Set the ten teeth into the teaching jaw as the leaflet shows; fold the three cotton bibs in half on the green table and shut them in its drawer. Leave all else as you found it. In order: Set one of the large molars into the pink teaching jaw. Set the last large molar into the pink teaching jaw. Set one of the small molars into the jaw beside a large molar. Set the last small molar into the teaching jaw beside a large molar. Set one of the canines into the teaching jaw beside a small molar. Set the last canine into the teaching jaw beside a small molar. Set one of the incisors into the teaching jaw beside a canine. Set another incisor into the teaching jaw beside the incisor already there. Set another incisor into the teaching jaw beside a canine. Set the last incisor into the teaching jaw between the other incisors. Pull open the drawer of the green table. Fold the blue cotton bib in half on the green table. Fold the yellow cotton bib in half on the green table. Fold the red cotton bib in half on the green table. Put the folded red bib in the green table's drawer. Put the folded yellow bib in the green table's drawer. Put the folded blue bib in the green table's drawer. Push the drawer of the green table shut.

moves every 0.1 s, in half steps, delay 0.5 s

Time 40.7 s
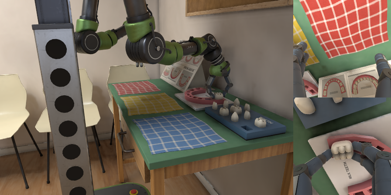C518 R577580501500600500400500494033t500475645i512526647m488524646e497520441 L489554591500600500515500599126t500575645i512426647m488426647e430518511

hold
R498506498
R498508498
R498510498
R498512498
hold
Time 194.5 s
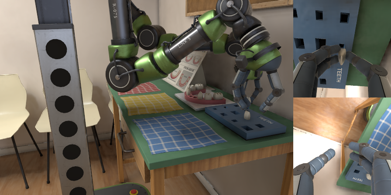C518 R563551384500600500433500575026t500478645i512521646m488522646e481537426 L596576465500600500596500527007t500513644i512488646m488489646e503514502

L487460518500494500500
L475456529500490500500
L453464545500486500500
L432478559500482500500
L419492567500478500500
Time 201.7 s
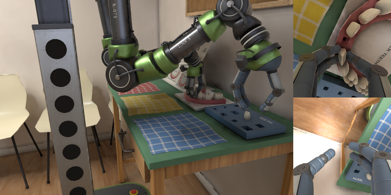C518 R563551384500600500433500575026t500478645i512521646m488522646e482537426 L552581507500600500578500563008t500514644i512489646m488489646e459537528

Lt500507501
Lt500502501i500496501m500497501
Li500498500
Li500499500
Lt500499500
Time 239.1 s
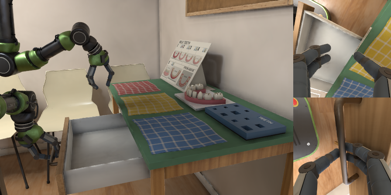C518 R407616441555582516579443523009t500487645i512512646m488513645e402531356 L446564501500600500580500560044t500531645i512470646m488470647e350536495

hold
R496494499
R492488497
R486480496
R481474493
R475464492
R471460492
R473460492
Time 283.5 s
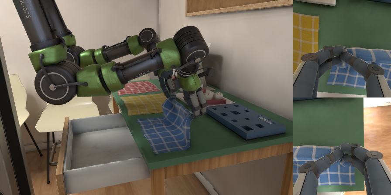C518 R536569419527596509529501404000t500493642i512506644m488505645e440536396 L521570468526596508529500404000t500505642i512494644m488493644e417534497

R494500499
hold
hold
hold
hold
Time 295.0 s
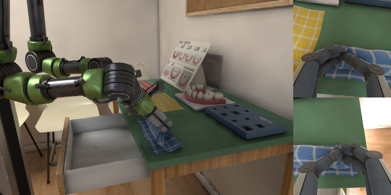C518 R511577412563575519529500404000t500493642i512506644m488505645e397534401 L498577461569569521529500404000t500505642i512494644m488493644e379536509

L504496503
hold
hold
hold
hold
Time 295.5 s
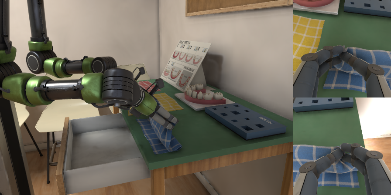C518 R516574413572565522529500404000t500493642i512506644m488505645e396533402 L503574463573565522529500404000t500505642i512494644m488493644e381537507

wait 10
R500498500 L500498500
R502492502 L502492500
R508486503 L506486503
R514476504500500502500 L512476504
R519470505 L515468506
R523460508 L519458507
R529454510500500502500 L523450510500500502500
R533448511 L527444510
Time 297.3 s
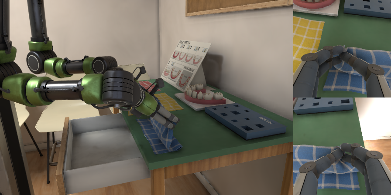C518 R516573413574564523529500404000t500493642i512506644m488505645e396533402 L504573463573565522529500404000t500505642i512494644m488493644e381537507

R533448511499500504500 L527446510
R535446509 L529446510500498502500
R535448509497500504500 L529448510
R535448511 L533446511499500504500
R535448511500500502500 L533450511
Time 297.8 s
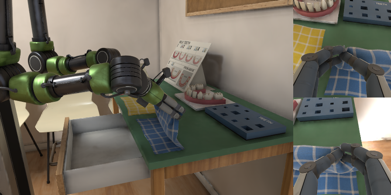C518 R521566415573565522529500404000t500493642i512506644m488505645e400535400 L508565465573565522529500404000t500505642i512494644m488493644e384537505

R537450512500500502500 L536450514
R539450512499500504500 L536452514500500502500
R538452514 L536452514
R541452512 L537452512499500504500
R539452512500500502500 L537452512
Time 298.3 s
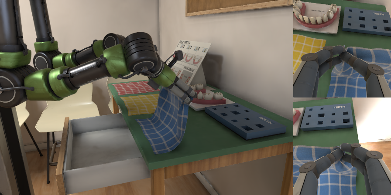C518 R530554417571567522529500404000t500493642i512506644m488505645e410537397 L515554467571567522529500404000t500505642i512494644m488493644e391537502

R539452512 L538452514
R538452514499500504500 L538454514500498502500
R539452512 L536454514
R535456511 L533458511500500502500
R529464510498500502500 L527464510500500502500
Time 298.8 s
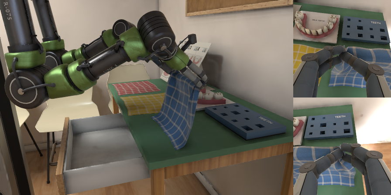C518 R539544420570569521529500404000t500493642i512506644m488505645e423537396 L523544469570568521529500404000t500505642i512494644m488493644e401537499

R521472509 L521472507
R513478506 L513478506
R506486503
R502492500 L500494502
hold
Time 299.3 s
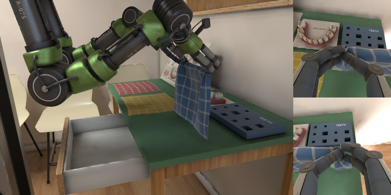C518 R547534423568570521529501404000t500493642i512506644m488505645e437536396 L532534472569570521529501404000t500505642i512494644m488493644e413535496

hold
hold
hold
L498498502
hold
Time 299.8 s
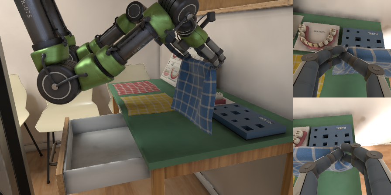C518 R550531424568571521529500404000t500493642i512506644m488505645e443535396 L535531473568570522530501404000t500505642i512494644m488493644e418533495

hold
hold
hold
hold
hold
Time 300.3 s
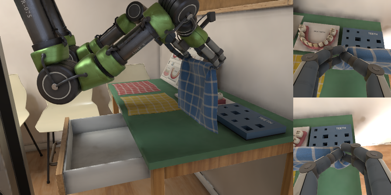C518 R550531424568571521529500404000t500493642i512506644m488505645e443535396 L535531473568570522530501404000t500505642i512494644m488493644e418533495

hold
hold
hold
hold
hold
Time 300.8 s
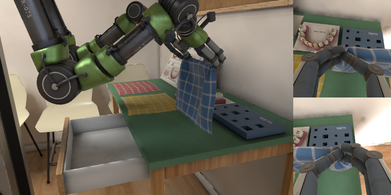C518 R550531423568571521529500404000t500493642i512506644m488505645e443535396 L535531473568570522530501404000t500505642i512494644m488493644e418533495

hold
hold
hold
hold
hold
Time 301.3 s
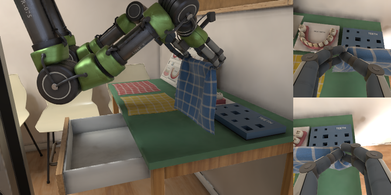C518 R550531423568571521529500404000t500493642i512506644m488505645e443535396 L535531473568570522530501404000t500505642i512494644m488493644e418533495

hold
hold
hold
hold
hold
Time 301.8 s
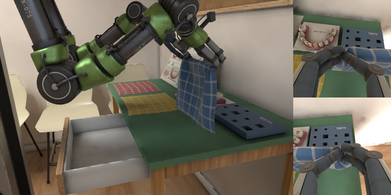C518 R550531423568571521529500404000t500493642i512506644m488505645e443535396 L535531473568570522530501404000t500505642i512494644m488493644e418533495

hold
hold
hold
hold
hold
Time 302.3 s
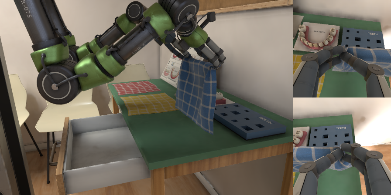C518 R550531423568571521529500404000t500493642i512506644m488505645e443535396 L535531473568570522530501404000t500505642i512494644m488493644e418533495

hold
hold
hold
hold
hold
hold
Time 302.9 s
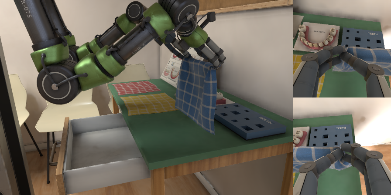C518 R550531423568571521529500404000t500493642i512506644m488505645e443535396 L535531473568570522530501404000t500505642i512494644m488493644e418533495

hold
R498504502 L498504502498500502500
R498510502 L500510502
R500520502 L502520502
R500526502 L500528502
R494534499500500500500 L494536501500500502500
R484536498500500502500 L486538500497500504500
R473536494499500504500 L475534494497502504500
R463530490499500506500 L465530491497500506500
R459526488499500506500 L459528490499500506500
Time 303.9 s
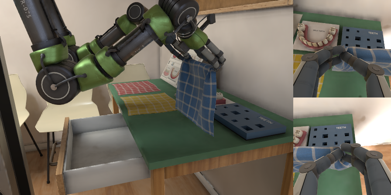C518 R550532424568571521529500404000t500493642i512506644m488505645e442535396 L535532473568571521530500404000t500505642i512494644m488493644e418533496

R457526487497500508500 L457526489499500508500
R459528490497500508500 L459528490497500508500
R461530490497500510500 L461528490497500510500
R463532490497500510500 L463530490497500510500
R465532491496500512500 L463532490497500510500
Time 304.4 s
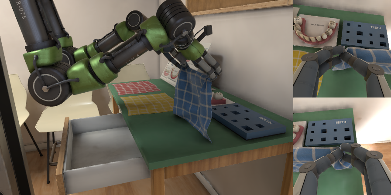C518 R547541423566572520529500404000t500493642i512506644m488505645e437536396 L532541472566573520529499404000t500505642i512494644m488493644e413535497

R465532491496500512500 L463532490497500510500
R463530490496500512500 L463532490496500512500
R463530488497500510500 L463532490496500512500
R463532488497500510500 L463532490496500512500
R465532491496500512500 L463534490496500512500
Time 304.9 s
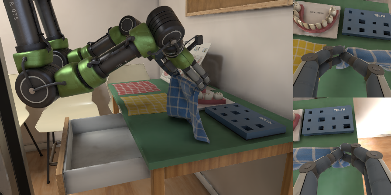C518 R538547420561577519529500404000t500493642i512506644m488505645e429537396 L523547470561577518529500404000t500505642i512494644m488493644e407536498

R465532491496500512500 L465532489496500512500
R463532490496500512500 L463532490498500512500
R463532490496500512500 L463532490498500510500
R463532490496500512500 L463532490497500510500
R465532491497500510500 L465532491497500510500
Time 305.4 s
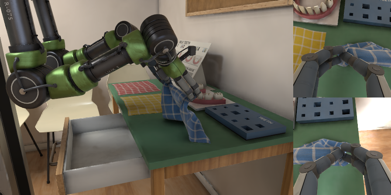C518 R531555418555582517529500404000t500493642i512506644m488505645e424537396 L515555467554582516529499404000t500505642i512494644m488493644e401537499

R469528491497500510500 L467528491497500510500
R473524492497500508500 L473524492497500508500
R479518495497500506500 L479518495497500506500
R483514495499500504500 L484514496499500506500
L490506498
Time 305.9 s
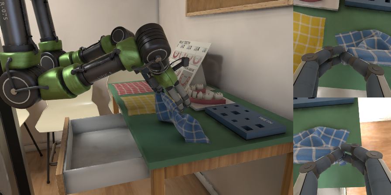C518 R524562416548586515529500404000t500493642i512506644m488505645e419537396 L508561465548586515529500404000t500505642i512494644m488493644e397537500

R494502499500500502500 L494502499
R498500500
hold
hold
hold
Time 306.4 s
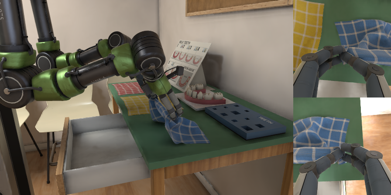C518 R517568414543589513529500404000t500493642i512506644m488505645e415537397 L502568463542590513529499404000t500505642i512494644m488493644e394537501

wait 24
R500494500500500498500 L500494502500500498500
R502488502501500496500 L502490502501500496500
R506482503501500494500 L506482503501500494500
R508476503503500492500 L509478505501500492500
R512470502503500490500 L513470506503500490500
R514464502504500488500 L515466508504500488500
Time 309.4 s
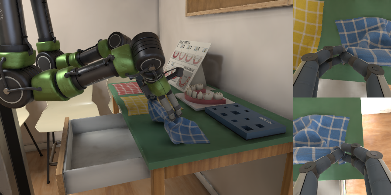C518 R517568414542590513529500404000t500493642i512506644m488505645e415537397 L502568463541590513529500404000t500505642i512494644m488493644e394537501

R516462504504500488500 L515462506504500486500
R517462505504500488500 L515462508504500486500
R519462505502500488500 L517462507504500488500
R521462505502500488500 L521464509504500488500
R521464507502500490500 L523464510503500490500
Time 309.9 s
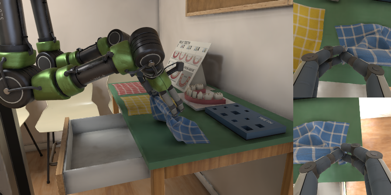C518 R519564414546587515529500404000t500493642i512506644m488505645e415537397 L504564464546588514529500404000t500505642i512494644m488493644e394537501

R523466508503500490500 L525464510503500490500
R525466508503500492500 L525466508503500492500
R525466508503500492500 L523468508501500492500
R525466508501500492500 L525468510501500492500
R525466508501500492500 L525468510501500492500
